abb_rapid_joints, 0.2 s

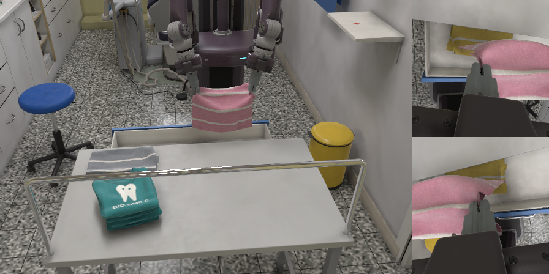R joints 4 13 13 123 40 23 -36, 414 -160 1004, 22 24 -95, -6 -97 -25, 3. L joints -14 21 6 122 37 21 -21, 426 51 1003, 20 -27 -94, -5 -96 26, 3. Torso joints 727. Base. Camera 1737 -233 1696, -82 7 -57, 9 100 -1
T_ROB_R: MoveAbsJ [4.5,13.1,13.5,123.1,40.1,23.2,-35.8], vmax, fine, tool0;
T_ROB_R: g_MoveTo 2.6;
T_ROB_L: MoveAbsJ [-13.6,20.6,5.8,121.7,36.8,20.7,-21.3], vmax, fine, tool0;
T_ROB_L: g_MoveTo 2.5;
Set_torso [727.3];
Set_base [0.0,0.0,0.0];

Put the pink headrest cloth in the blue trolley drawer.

T_ROB_R: MoveAbsJ [3.8,10.0,16.3,126.4,44.1,21.1,-39.4], vmax, fine, tool0;
T_ROB_R: g_MoveTo 0.0;
T_ROB_L: MoveAbsJ [-13.7,17.8,8.3,124.9,41.3,18.7,-26.1], vmax, fine, tool0;
T_ROB_L: g_MoveTo 0.0;
